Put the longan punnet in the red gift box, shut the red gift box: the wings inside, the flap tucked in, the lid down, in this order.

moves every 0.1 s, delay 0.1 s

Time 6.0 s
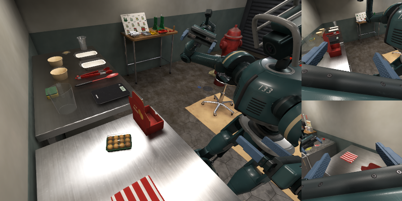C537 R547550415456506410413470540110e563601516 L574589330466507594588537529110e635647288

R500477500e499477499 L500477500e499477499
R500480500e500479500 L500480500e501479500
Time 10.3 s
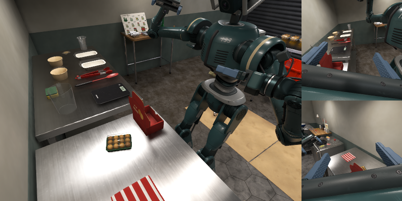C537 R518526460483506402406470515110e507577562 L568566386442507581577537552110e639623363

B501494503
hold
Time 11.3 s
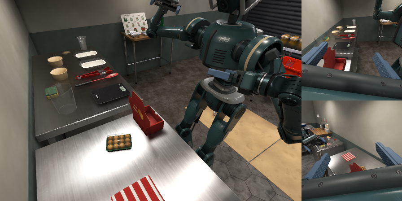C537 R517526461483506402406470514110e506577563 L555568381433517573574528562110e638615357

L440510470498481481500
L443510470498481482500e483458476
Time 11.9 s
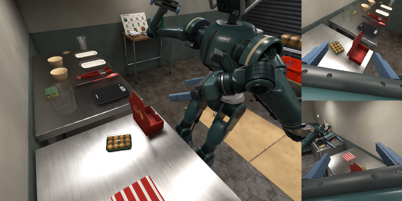C537 R517526461483506402406470514110e506577563 L518575362424551541550504587107e617595346

L439523479497479479500
L440528484497479478500
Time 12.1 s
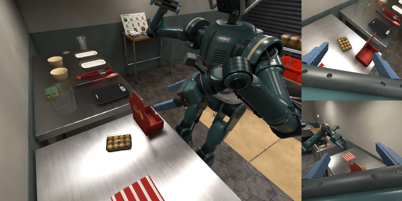C537 R517526461483506402406470514110e506577563 L505580357428563529536499593107e604591347

L443534493497479479500
L448541502497480481500
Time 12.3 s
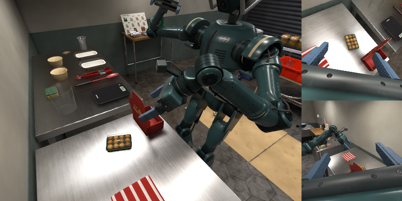C537 R517526461483506402406470514110e506577563 L493587355436574518522496598107e591587350

L454547511497482483497
L461550520497485485500
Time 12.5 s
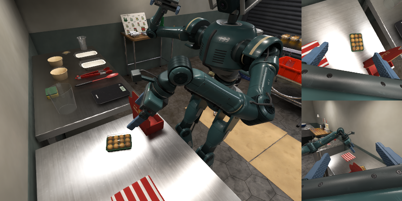C537 R517526461483506402406470514110e506577563 L483597357444582508508495600105e581585356

L466552526498487486500
L469553529498487487500
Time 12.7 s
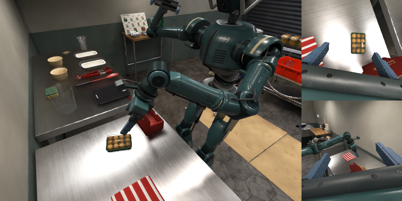C537 R517526461483506402406470514110e506577563 L476608362453588502498496600104e572585362

L473552527498488489500
L477551524498491491500
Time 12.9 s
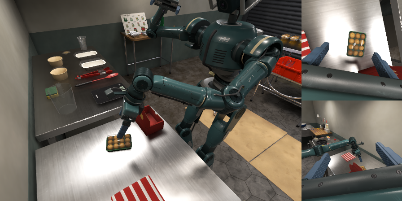C537 R517526461483506402406470514110e506577563 L469619367461592497489498599104e564586370

L485546517499494494500
L493539509499497497500
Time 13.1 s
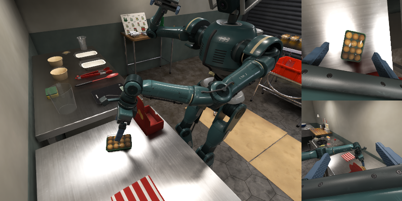C537 R517526461483506402406470514110e506577563 L466629371466594495484500599104e559587377

L498527502
L499512501
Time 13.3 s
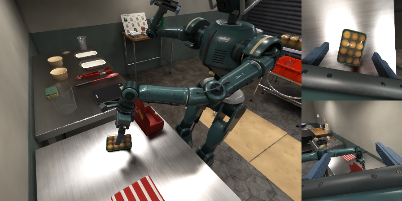C537 R517526461483506402406470514110e506577563 L465635372467594494483500599104e559589379

hold
L500500501
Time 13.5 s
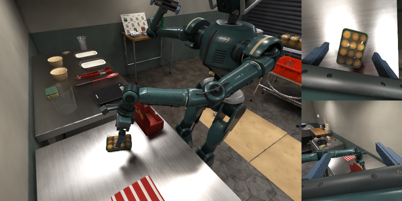C537 R517526461483506402406470514110e506577563 L465636372466594494483500599104e559589380

hold
L499505501500500500494
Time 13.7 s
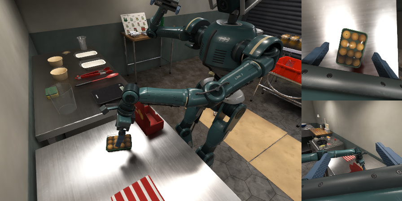C537 R517526461483506402406470514110e506577563 L465636372466594494483500599104e559589379

L496513502500501500500
L495520503500501500486
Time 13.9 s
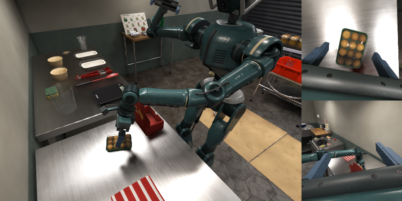C537 R517526461483506402406470514110e506577563 L465639372466594494484500599098e558590381

L497520502
L499514501
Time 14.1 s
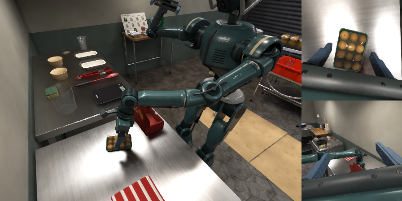C537 R517526461483506402406470514110e506577563 L464643373466594494484500599090e557591383

L500506500
hold
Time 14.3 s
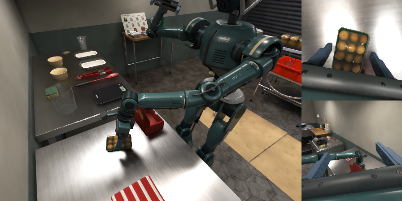C537 R517526461483506402406470514110e506577563 L464645373466594494484500599090e557591383

hold
L500500500500500500482
hold
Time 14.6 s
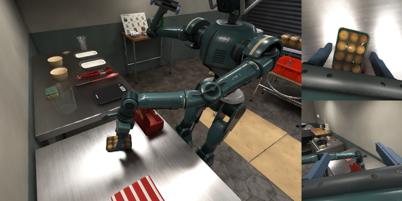C537 R517526461483506402406470514110e506577563 L464645373466594494484500599090e557591383

hold
hold
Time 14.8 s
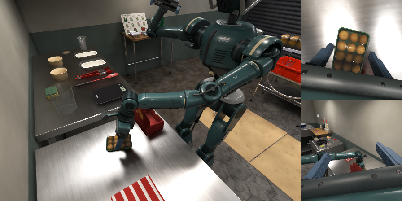C537 R517526461483506402406470514110e506577563 L464645373466594494484500599076e557591383

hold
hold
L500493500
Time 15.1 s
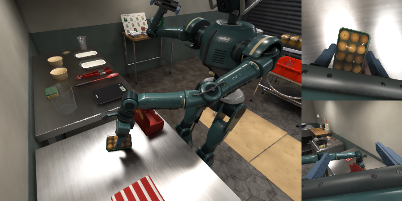C537 R517526461483506402406470514110e506577563 L464645373466594494484500599074e557591383

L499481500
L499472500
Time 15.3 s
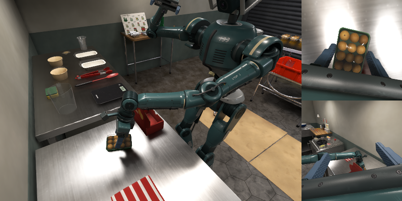C537 R517526461483506402406470514110e506577563 L464643373466594494484500599074e557590383

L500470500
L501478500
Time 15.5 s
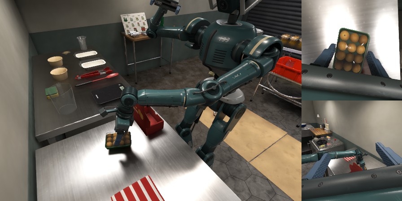C537 R517526461483506402406470514110e506577563 L464636373466594494484500599074e557587381

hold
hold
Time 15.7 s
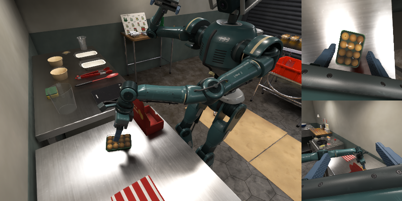C537 R517526461483506402406470514110e506577563 L464632373466594494484500599072e557586381

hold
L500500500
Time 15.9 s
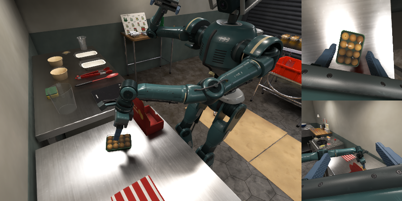C537 R517526461483506402406470514110e506577563 L464632373466594494484500599072e557586381

hold
L500500500500500500514
L500506500
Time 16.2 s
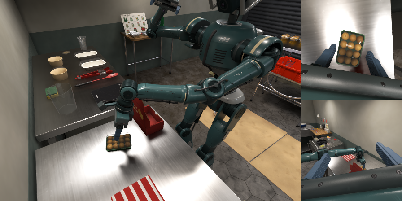C537 R517526461483506402406470514110e506577563 L464632373466594494484500599076e557586381

L499515500500500500517
L499522500
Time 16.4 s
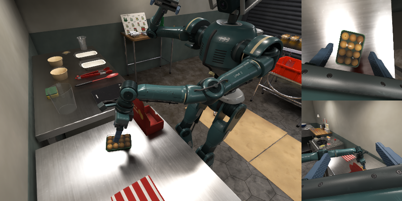C537 R517526461483506402406470514110e506577563 L464635373466594494484500599093e557587382

L499522501500500500497
L500520501
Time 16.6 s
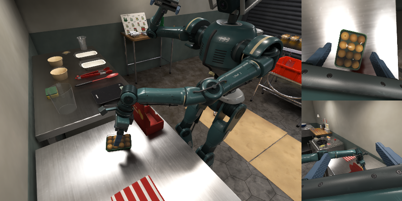C537 R517526461483506402406470514110e506577563 L463640373466594494484500599091e557589383

L500519501500500500497
L500513500
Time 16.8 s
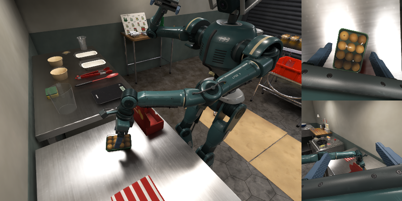C537 R517526461483506402406470514110e506577563 L463644373466594494484500599088e557591384

L500505500
hold
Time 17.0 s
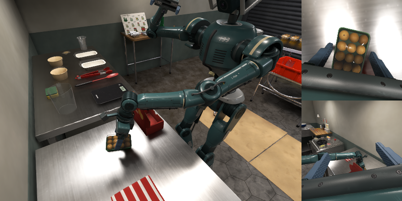C537 R517526461483506402406470514110e506577563 L463646373466594494484500599088e557591384

L500500499500500500497
hold
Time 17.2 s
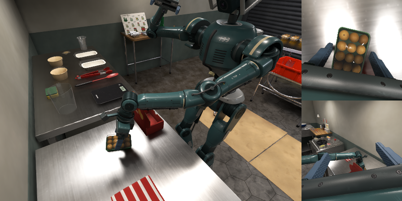C537 R517526461483506402406470514110e506577563 L463646373466594494484500599085e557591384

L500500500500500500497
L500500501
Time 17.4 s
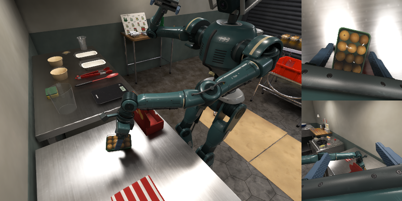C537 R517526461483506402406470514110e506577563 L463646373466594494484500599082e557591384

L500500500500500500497
hold
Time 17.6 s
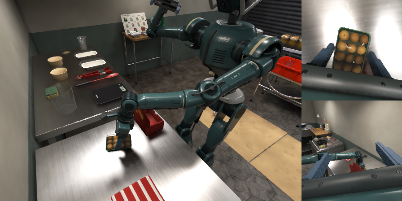C537 R517526461483506402406470514110e506577563 L463646373466594494484500599079e557591384

L500500500500500500497
hold
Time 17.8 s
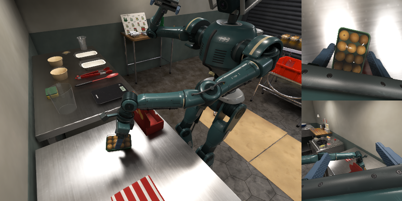C537 R517526461483506402406470514110e506577563 L463646373466594494484500599077e557591384

L500500500500500500497
hold
L500500500500500500497
L500500500500500500497
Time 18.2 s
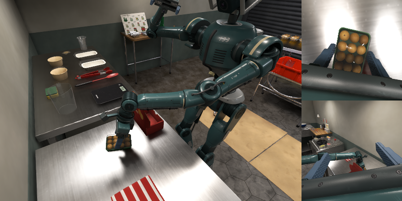C537 R517526461483506402406470514110e506577563 L463646373466594494484500599075e557591384

L500500500500500500497
L500500500500500500497
hold
L500499500500500500497
L500492500
L500480500
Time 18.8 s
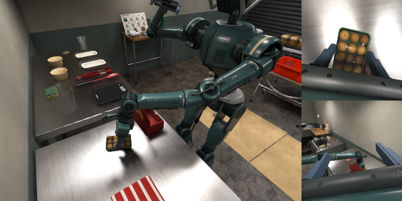C537 R517526461483506402406470514110e506577563 L463645373466594494484500599075e557591384

L500471500
L500469500
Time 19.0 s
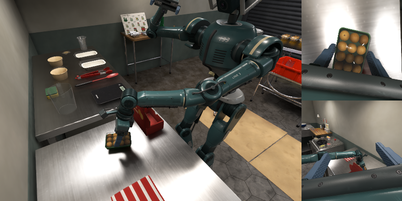C537 R517526461483506402406470514110e506577563 L463639373466594494484500599075e557588382

L500478500
hold
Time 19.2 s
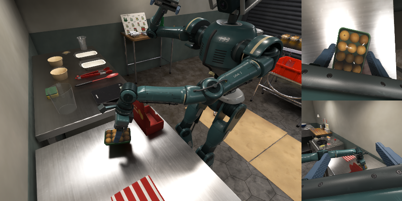C537 R517526461483506402406470514110e506577563 L463633373466594494484500599075e557586381

L500499500
hold
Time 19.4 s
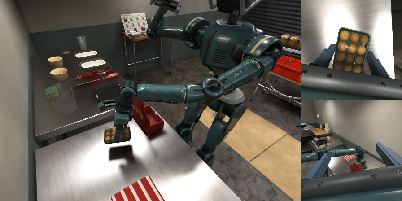C537 R517526461483506402406470514110e506577563 L463633373466594494484500599075e557586381

R500500500500500500486
R495503496503499499500 L505498494500502500500
R487508490508498498474 L513496482499505501500
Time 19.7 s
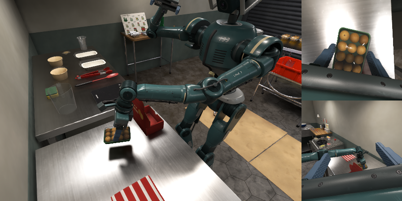C537 R517526461483507402406470514104e505577562 L463633373466594494484500599075e557586380

R481511484512497497500 L521494469497508501500
R480512482513496496477 L528493460496511501500
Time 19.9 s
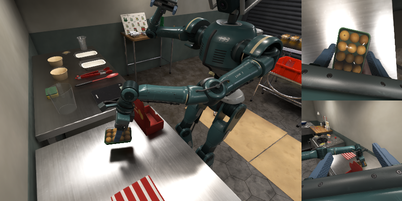C537 R513528458485514402405471510086e503576558 L467632368465594495489501599075e562588374

R479512484513496496500 L533490458496514502500
R479513485513497497480 L538490460496516502500
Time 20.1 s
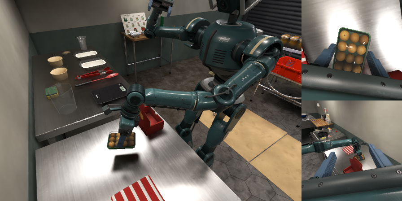C537 R509531454489524404404473504069e500575553 L473630359464593495498505600075e570589365

R479515484513497497500 L544489468495517502500e547508465
R478518483513497496482 L549489478495518503500e552509467
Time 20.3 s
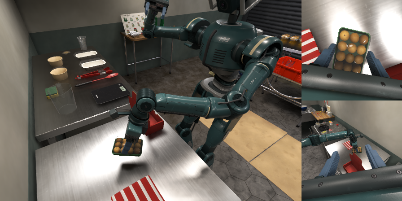C537 R504534451492534406403475499054e498573548 L482628351462592496510508599075e580591358

R476526483514496496500 L552489490494519503500e556507471
R475535482516496496488 L554489502494520502500
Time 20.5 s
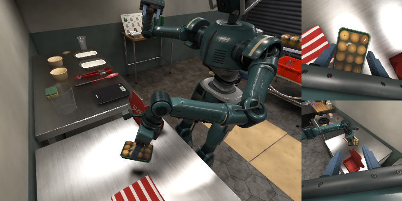C537 R499538447496543410403478494041e496573543 L493626347459591498523513596075e592592351

R476543483515496496500 L554490513494520502500
R478547484514497496500 L552491522494520502500
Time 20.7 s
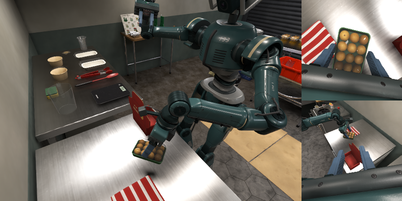C537 R494546443500554416402482488033e495574539 L505623348457590499537518591075e605592347

R480551486512497497500 L547491531495520503500
R483552488511497497500 L540492539495520503500
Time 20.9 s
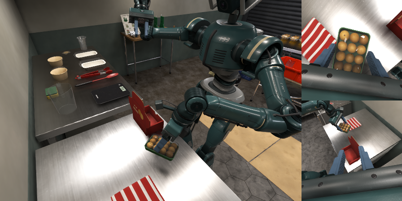C537 R489557439504562422402486484033e495576536 L516621353455589501550524583075e616591345

R485553490510498498500 L528495546495519502500
R486553491508498498497 L514496552495518502500
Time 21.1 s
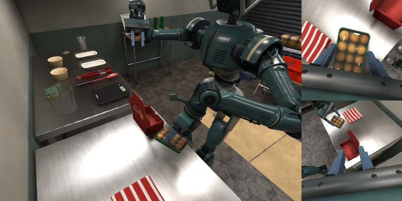C537 R486568437507568427402490481033e495579534 L524620362454588504561528574075e622590344

R486554491508498498500 L498498555495516502500
R487554492508498498500 L482500554496514501500
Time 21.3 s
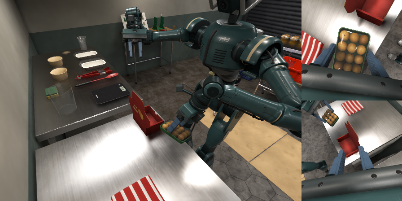C537 R483580435509572431403492479030e495583532 L527619373453588506569532565075e619591344

R488553492508498498500 L473502551497511501500
R488553492507498498500 L469503548498509501500
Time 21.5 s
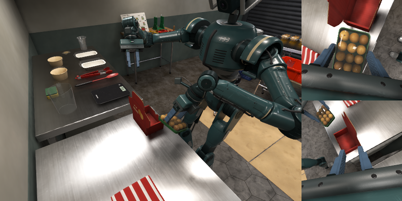C537 R480591433511576436403495477030e495587530 L522619385453588508575535556075e608594347

R489548492507499498500 L472502541499507501500
R491541494506499499500 L478501532499505501500
